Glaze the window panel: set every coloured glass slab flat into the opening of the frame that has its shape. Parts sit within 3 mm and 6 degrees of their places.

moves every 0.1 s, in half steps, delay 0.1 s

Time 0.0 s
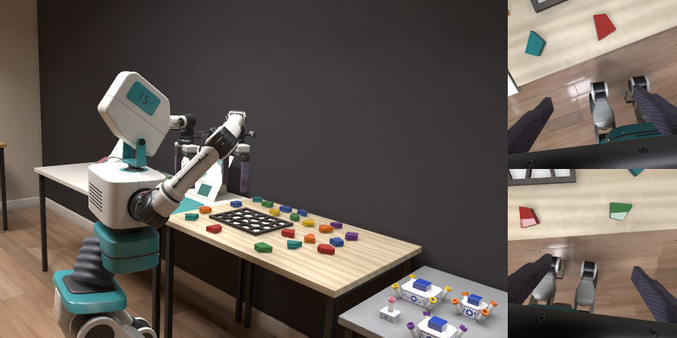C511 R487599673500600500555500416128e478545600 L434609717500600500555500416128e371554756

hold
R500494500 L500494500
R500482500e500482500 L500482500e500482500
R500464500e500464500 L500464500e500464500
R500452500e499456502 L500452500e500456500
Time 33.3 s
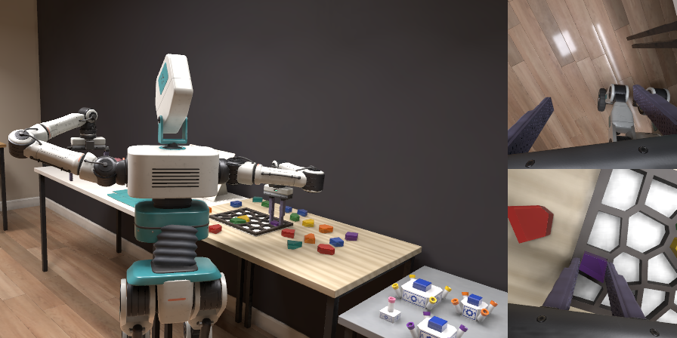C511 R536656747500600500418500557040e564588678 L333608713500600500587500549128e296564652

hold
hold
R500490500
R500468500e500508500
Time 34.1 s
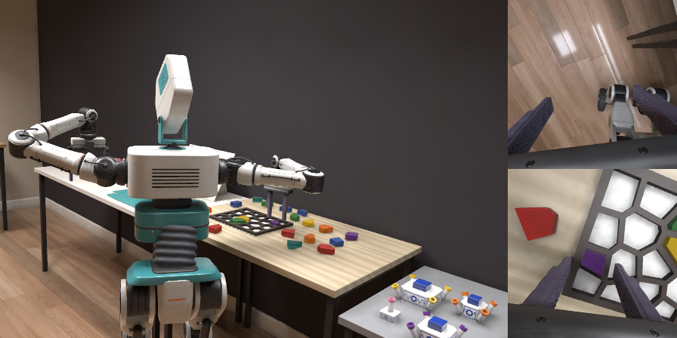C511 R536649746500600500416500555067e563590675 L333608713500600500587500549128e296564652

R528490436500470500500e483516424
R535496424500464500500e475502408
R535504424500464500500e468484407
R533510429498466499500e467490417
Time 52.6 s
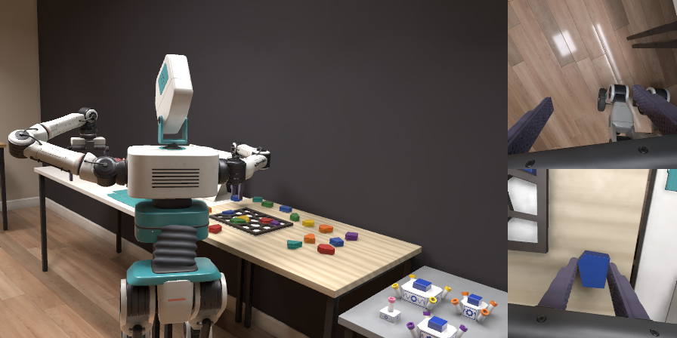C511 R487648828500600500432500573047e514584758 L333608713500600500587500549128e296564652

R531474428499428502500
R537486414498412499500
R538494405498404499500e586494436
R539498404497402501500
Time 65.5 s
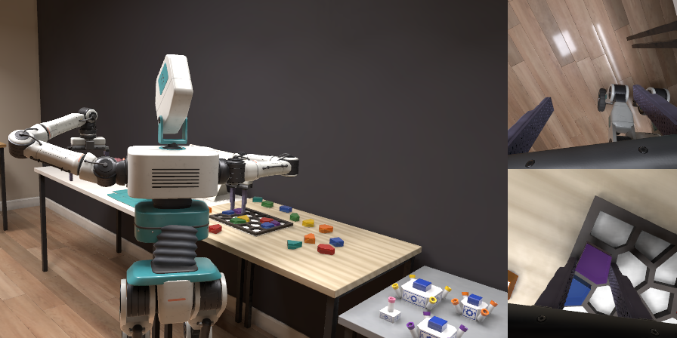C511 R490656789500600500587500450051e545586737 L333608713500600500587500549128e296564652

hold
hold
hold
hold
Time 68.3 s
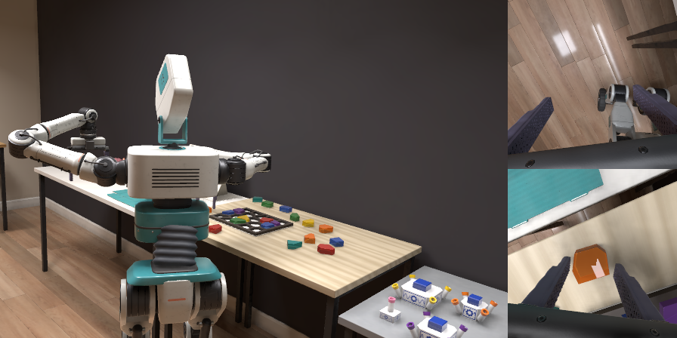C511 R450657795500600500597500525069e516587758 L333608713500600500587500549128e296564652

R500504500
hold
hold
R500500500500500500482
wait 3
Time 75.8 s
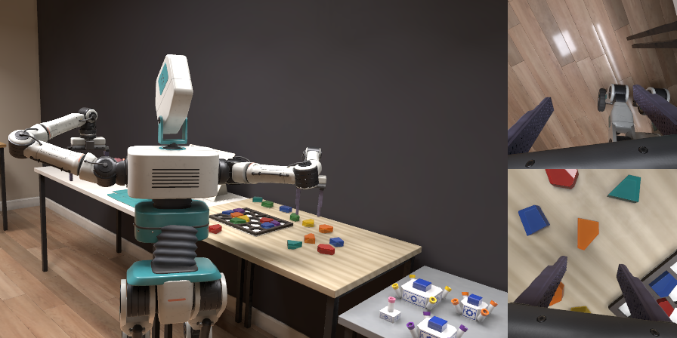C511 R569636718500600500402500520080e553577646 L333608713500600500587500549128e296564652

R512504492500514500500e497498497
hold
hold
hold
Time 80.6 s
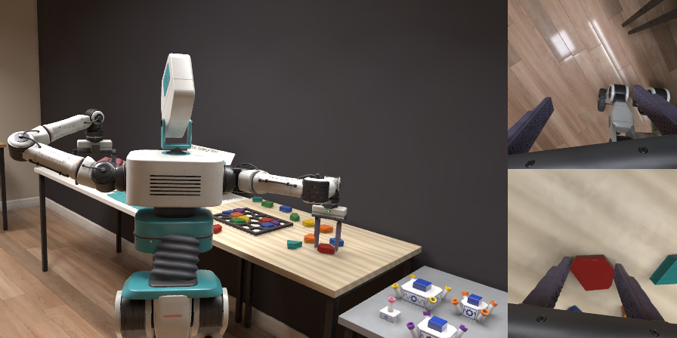C511 R582655676500600500408500540069e556581605 L346608697500600500592500540128e302564641

R487450516499490502500
R471456540500476500500
R454466566500460500500e530494542
R440480584500448500500e542504562
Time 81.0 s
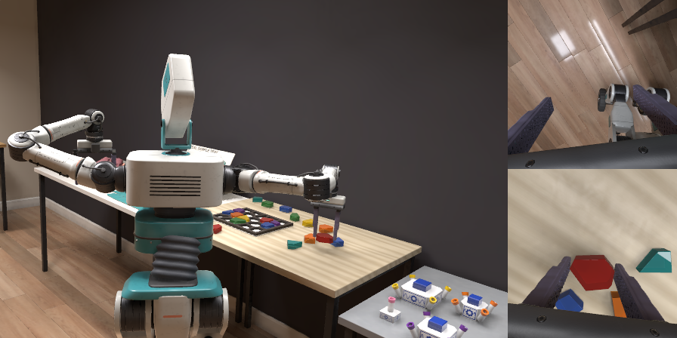C511 R578645682500600500404500527069e559579611 L346608697500600500592500540128e302564641

R433492596500440500500e546506577
R430498599500438500500e546506590
R429500601500438500500e541506601
R429500601502438501500e533508610
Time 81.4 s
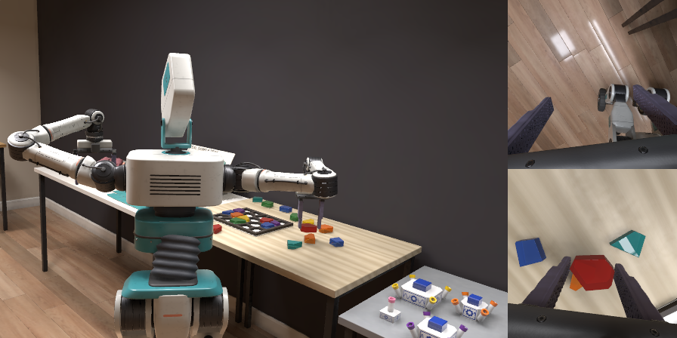C511 R565643700500600499401500488069e567579625 L346608697500600500592500540128e302564641

R430498599501438503500e525514614
R430498599502440501500
R427498600502440501500
R428500598502438501500
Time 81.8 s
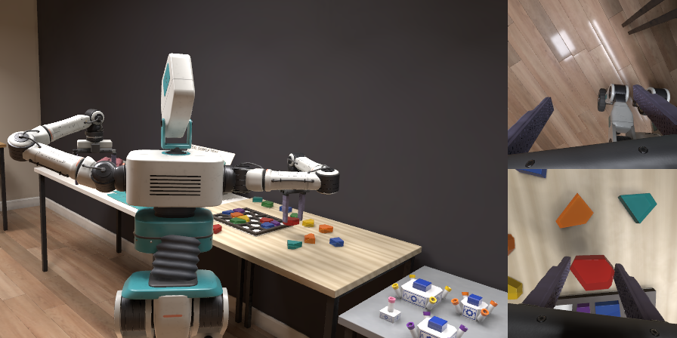C511 R547643724500600499420500440069e573583658 L346608697500600500592500540128e302564641

R430500599502438501500
R429498601502438501500
R429498601502438501500
R428500598502438501500e452510612
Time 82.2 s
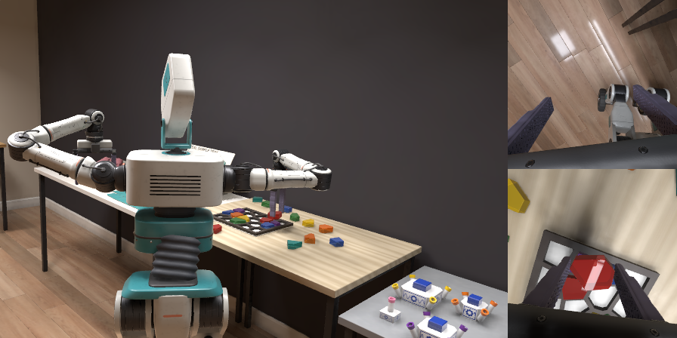C511 R534643743500600499452499413069e569586678 L346608697500600500592500540128e302564641

R430498599503438499500e445504603
R429498601503438499500e433502602
R430502599502440501500
R437506587502446501500
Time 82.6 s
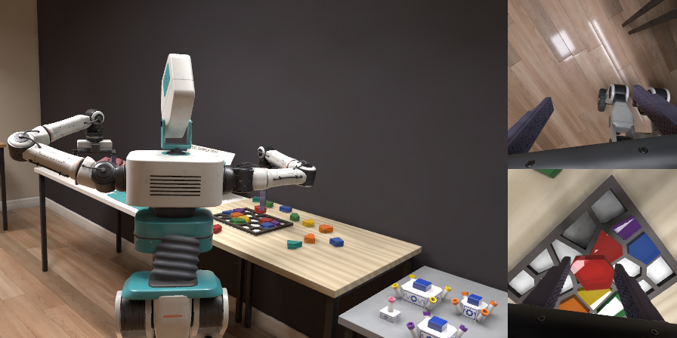C511 R516643768500600499503499400069e552588707 L346608697500600500592500540128e302564641

R449512572503456499500
R468516547502470501500
R485520526502484501500
R498528510
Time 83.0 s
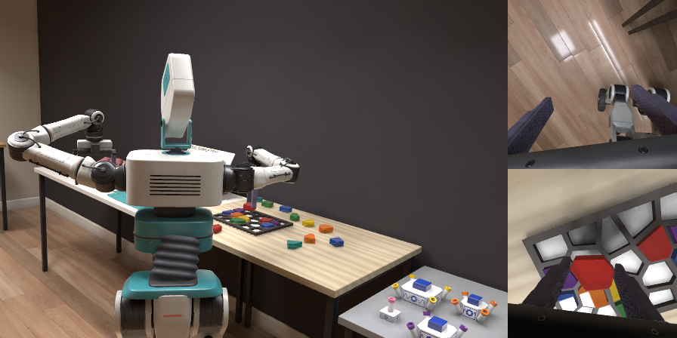C511 R506646780500600499530499405069e542589716 L345608697500600500592500540128e302564641

R501534503
R503524499
hold
hold
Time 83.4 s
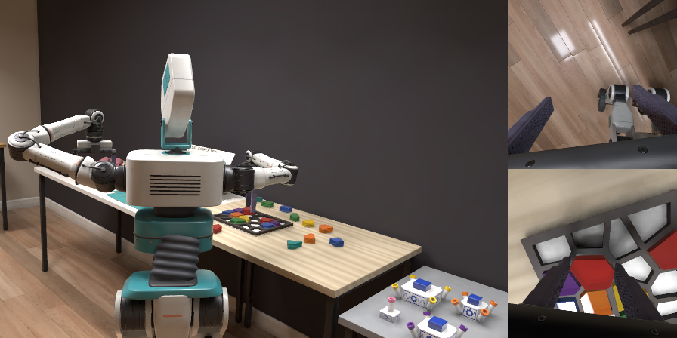C511 R506652782500600500532500405069e542591716 L346608697500600500592500540128e302564641

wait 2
R498500499
R498504499
R498506499
R498508499
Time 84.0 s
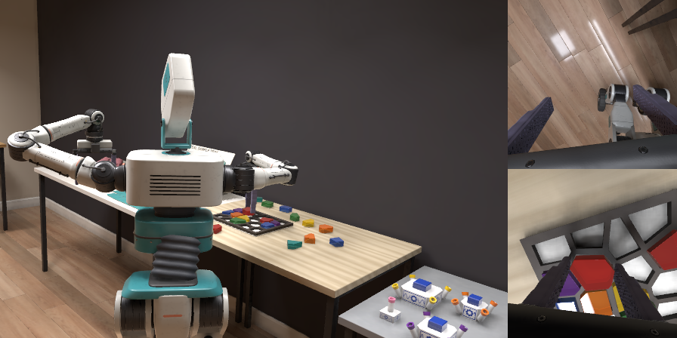C511 R506652781500600500532500405069e542591716 L346608697500600500592500540128e302564641

R500508500
R500508500
R500508500
R500508500
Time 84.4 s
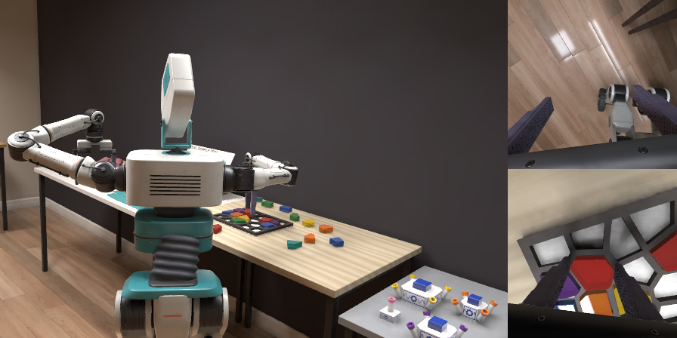C511 R506654781500600500532500405069e542592716 L346608697500600500592500540128e302564641

R500508500
R500506500
R500504500
hold
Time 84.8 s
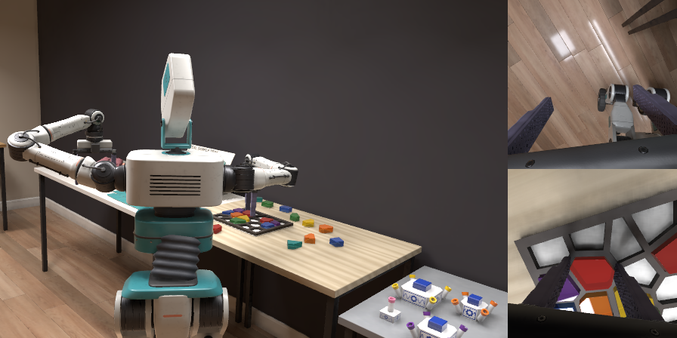C511 R506656781500600500532500405069e542593716 L346608697500600500592500540128e302564641

hold
R500500500500500500510
R500500500500500500503
R500490500
R500470500
R503458497500502500500
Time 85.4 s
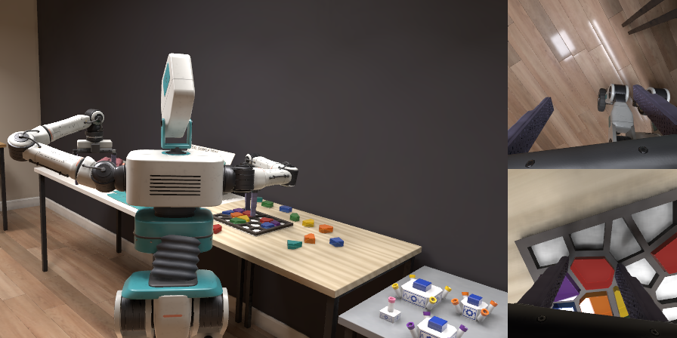C511 R506655781500600500532500405077e542592716 L346608697500600500592500540128e302564641

R511466494500508500500
R532478485500522500500
R563484474500542500500
R591488461500558500500
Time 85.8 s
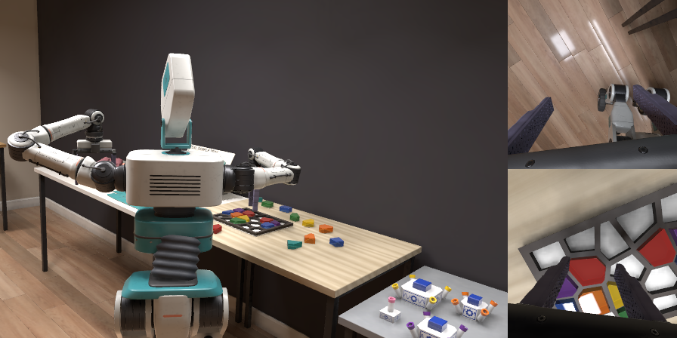C511 R513648778500600500515500401072e547590712 L345608697500600500592500540128e302564641

R608494453500570500500
R615498450500578500500
R618500449500580500500
R618500449498578499500
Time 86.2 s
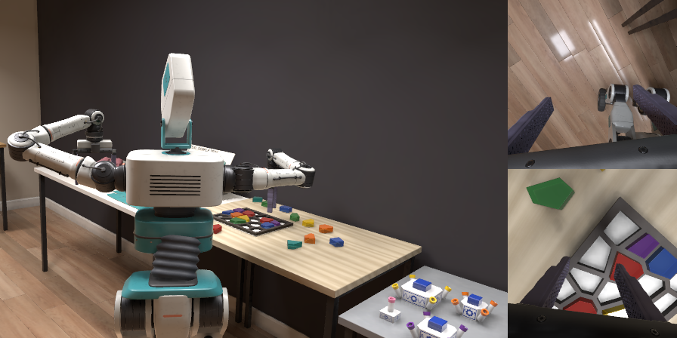C511 R538647768500600501460501409072e560589696 L346608697500600500592500540128e302564641

R618500449497578501500
R618500449500578500500
R620500449500578500500
R620500449500578500500
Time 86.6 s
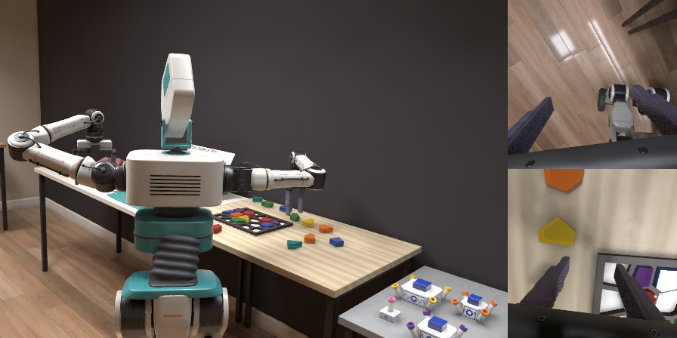C511 R564647756500600500415500447072e568587682 L346608697500600500592500540128e302564641

R618502449498578499500
R610506452498574499500
R597512457501566498500
R573518469501548498500
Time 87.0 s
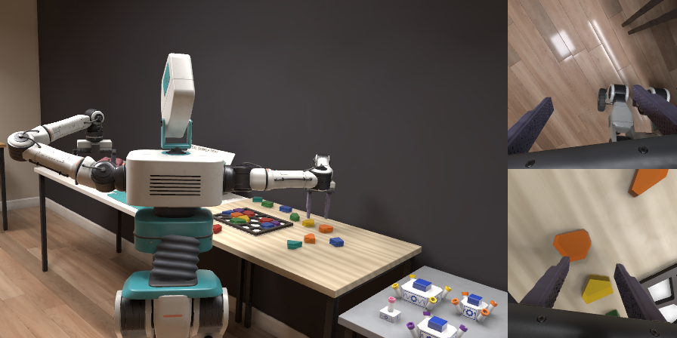C511 R585648747499600500400499494072e570586675 L346608697500600500592500540128e302564641

R542524482499526497500
R518522492499512497500
hold
hold
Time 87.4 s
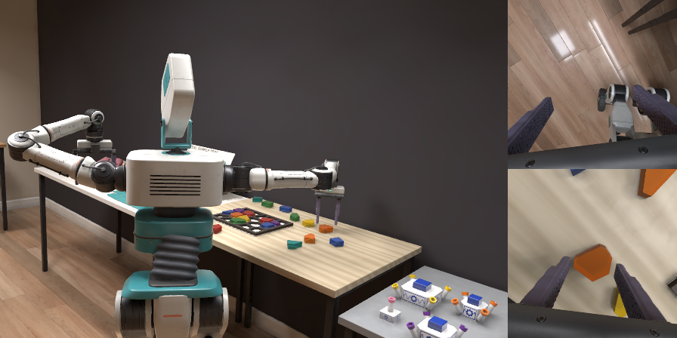C511 R594652744500600500401500514072e571585672 L346608697500600500592500540128e302564641

hold
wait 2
R499500502
hold
R499500502
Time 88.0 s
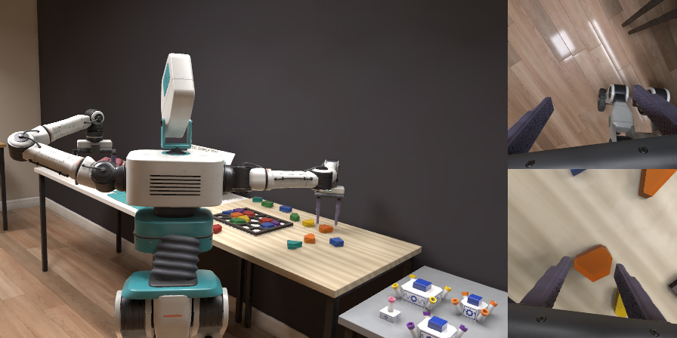C511 R593652744500600500401500513072e571585672 L346608697500600500592500540128e302564641

hold
hold
R500508500
R500516500
R500520500
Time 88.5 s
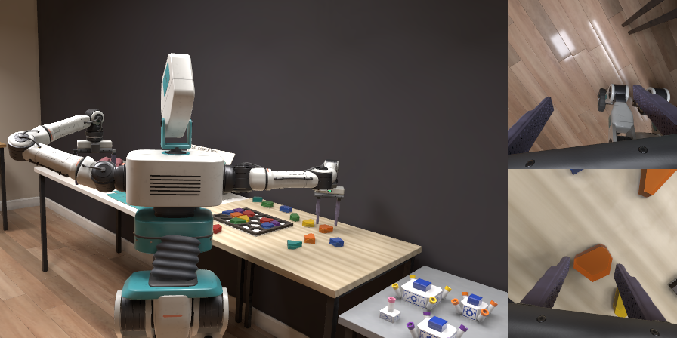C511 R593654744500600500401500513072e570586672 L346608697500600500592500540128e302564641

R500520500
R500518500
R500514500
hold
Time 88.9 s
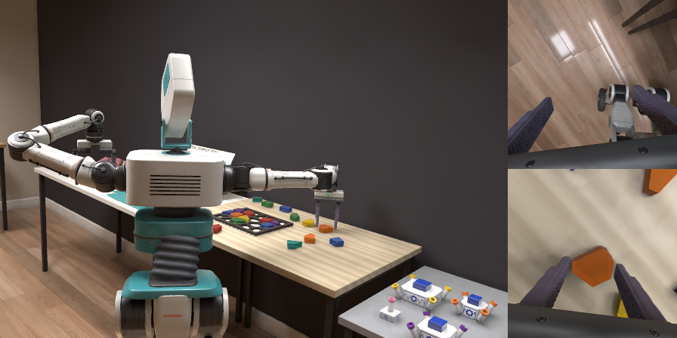C511 R593657744500600500401500513072e570586672 L346608697500600500592500540128e302564641

hold
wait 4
R501500498
hold
hold
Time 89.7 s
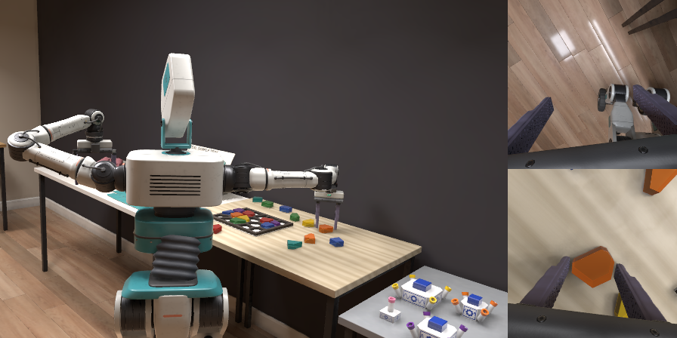C511 R593658744500600500401500513072e570586672 L346608697500600500592500540128e302564641

hold
R500500500499498502484
hold
hold
hold
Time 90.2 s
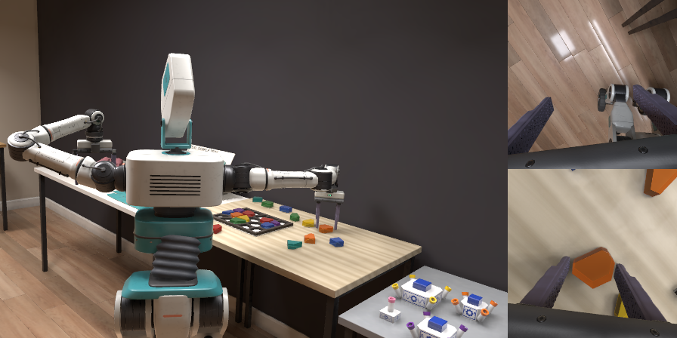C511 R593658744500600500401500512072e570586673 L346608697500600500592500540128e302564641

hold
hold
hold
R500500500501500498492
R500488500
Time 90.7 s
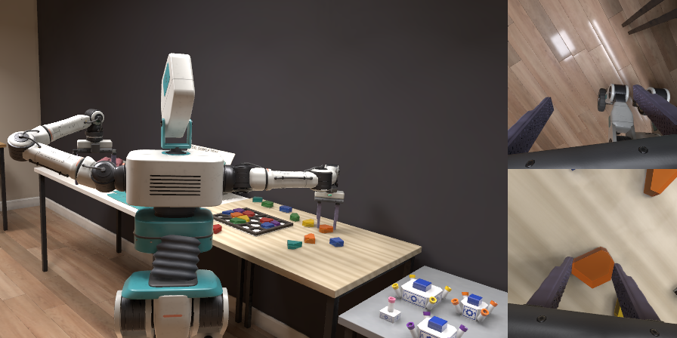C511 R593658744500600500401500512062e570586672 L346608697500600500592500540128e302564641

R500470500
R496454500500504500500
R487448499500506500500
R465452501500516500500
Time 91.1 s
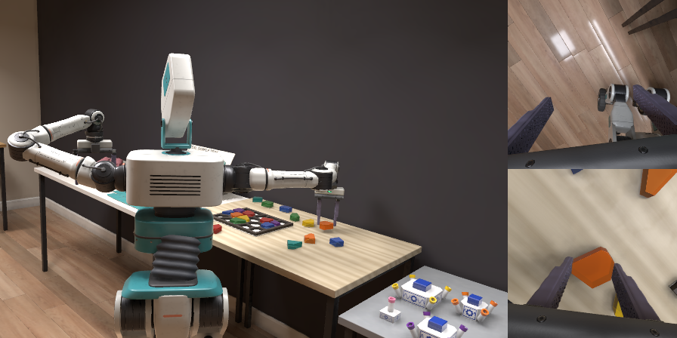C511 R593652744500600500401500513062e571585672 L346608697500600500592500540128e302564641

R433462501499534502500
R402474501499548502500
R382484499500556500500
R373494500499562502500
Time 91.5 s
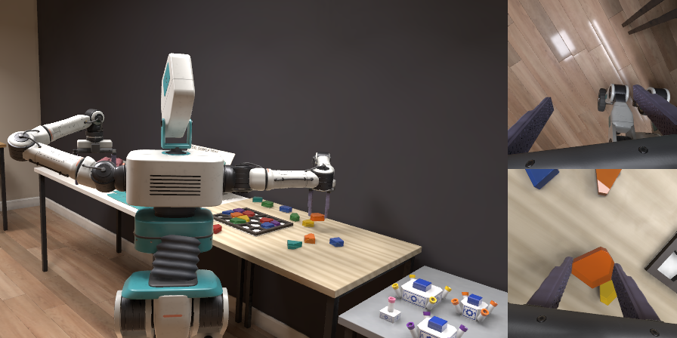C511 R576643744501600500409500541062e571584669 L346608697500600500592500540128e302564641

R370498501499564502500
R368500501499564502500
R367500498499564502500
R368500501499564502500e490508546
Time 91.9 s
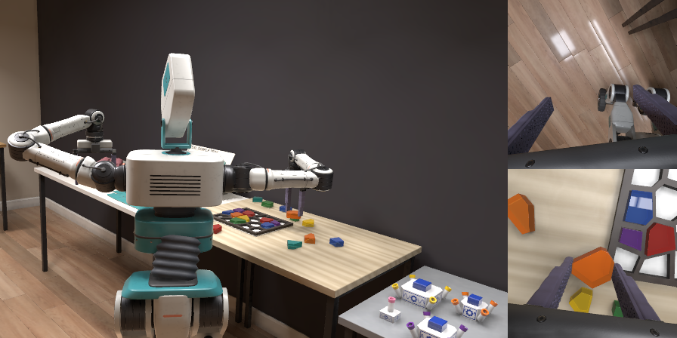C511 R548643744501600500437501578062e570585674 L346608697500600500592500540128e302564641

R370502501499564502500e482504555 Le500498500
R378504502499560502500
R392508501501552503500
R418514499499540502500
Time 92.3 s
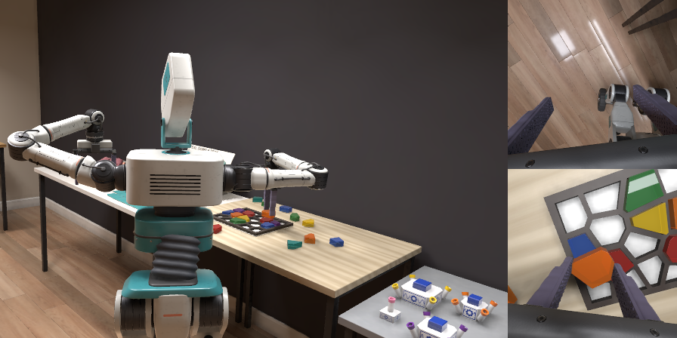C511 R524643744501600500473500596062e567586683 L346608697500600500592500540128e302564641

R455518499499524502500
R480526501499510502500
R494534500
R498530499
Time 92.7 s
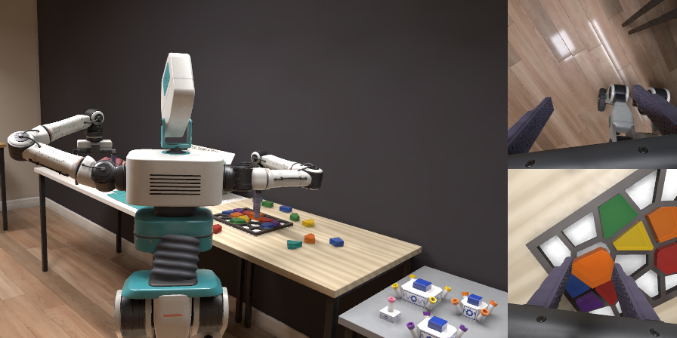C511 R512648744500600500493500600062e564588690 L346608697500600500592500540128e302564641

hold
hold
hold
R502500501
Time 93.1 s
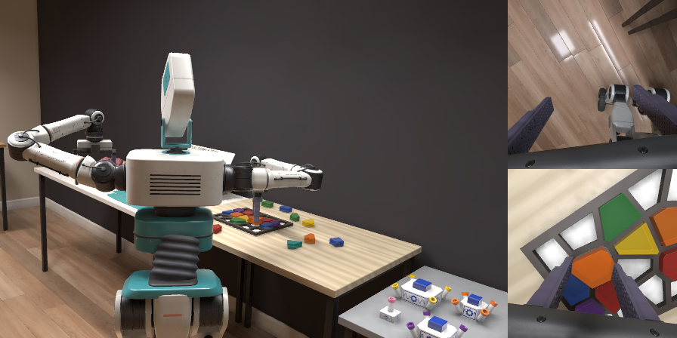C511 R512652744500600500493500600062e564589690 L346608697500600500592500540128e302564641

R501504503501500498500
R499506502
R497508501
R500508500
